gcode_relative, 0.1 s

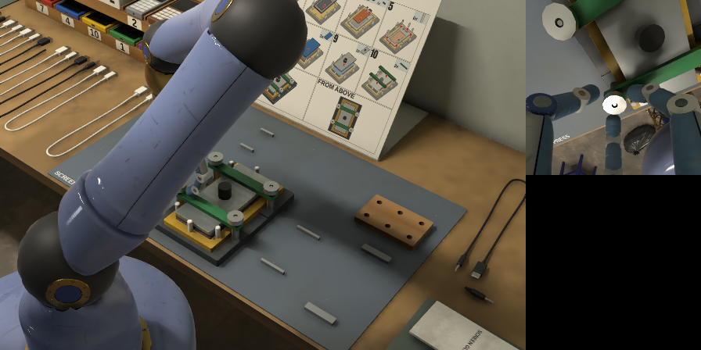R 368 134 66, 0 0 -100, -85 -53 0, 35, tips 0 -25 146, 22 13 146, -22 13 147. Base. Camera -268 -530 865, 60 47 -65, 63 -78 2

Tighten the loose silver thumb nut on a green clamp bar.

G91 G1 X0.0 Y0.0 Z0.0 A0.0 B0.0 C0.0 S18.3
M100 (thumb) 0.0 4.7 0.0
M100 (index) -4.1 -2.6 0.0
M100 (middle) 4.2 -2.6 0.0
